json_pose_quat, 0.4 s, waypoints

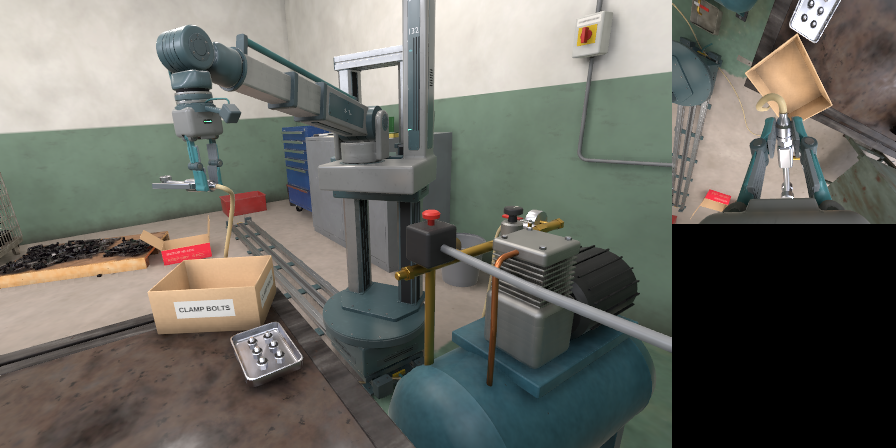R 725 3 270, 0 0 -100, 100 -3 0, 19. Base. Camera 1162 543 366, -82 -49 -29, -50 86 -7
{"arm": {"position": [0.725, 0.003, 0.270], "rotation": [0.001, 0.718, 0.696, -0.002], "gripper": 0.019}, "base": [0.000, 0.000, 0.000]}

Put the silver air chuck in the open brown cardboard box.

{"arm": {"position": [0.717, 0.021, 0.270], "rotation": [0.001, 0.744, 0.668, -0.002], "gripper": 0.000}}
